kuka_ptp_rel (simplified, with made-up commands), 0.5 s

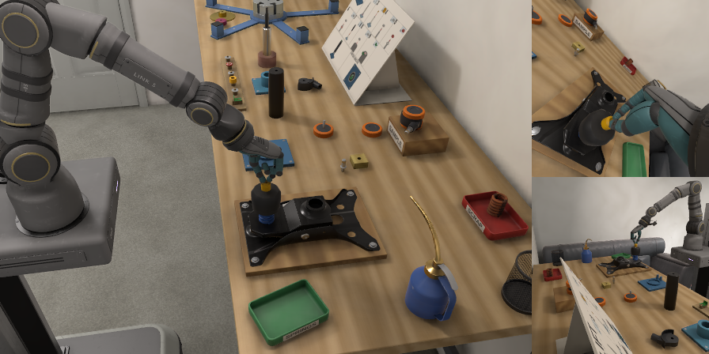R joints -15 10 -25 115 18 19 -17, 513 -50 170, 0 0 -100, 99 -11 0, 0, tips 13 32 104, 14 45 105, 6 37 61. Torso joints 570. Base. Camera 396 -820 817, 11 76 -64, 99 -15 -1

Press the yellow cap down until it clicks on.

PTP_REL {A1 -0.50, A2 -0.66, A3 -0.41, A4 0.04, A5 -1.07, A6 0.47, A7 0.98}
GRIP(17.6)
SET_thumb({thumb_x -0.5, thumb_y -20.1, thumb_z 2.2})
SET_index({index_x -1.5, index_y 19.2, index_z 2.1})
SET_middle({middle_x 0.0, middle_y 0.1, middle_z 1.4})
